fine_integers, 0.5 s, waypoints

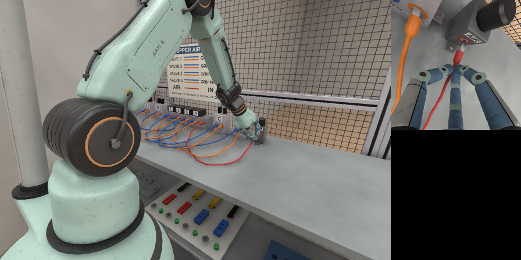R 601 -66 57, 49 -30 -82, -11 -95 28, 0, tips 0 -14 147, 6 1 149, -4 1 148. Base. Camera -149 -323 366, 74 58 -34, 61 -79 -2
60147,-6587,5703,27397,-530,7397,13,0,-1418,14729,624,99,14910,-352,113,14813,0,0,0

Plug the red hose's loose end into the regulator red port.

57977,-6189,6401,27391,-541,7431,2378,0,394,13723,-2086,-1216,13001,2061,-1209,13004,17,4,1
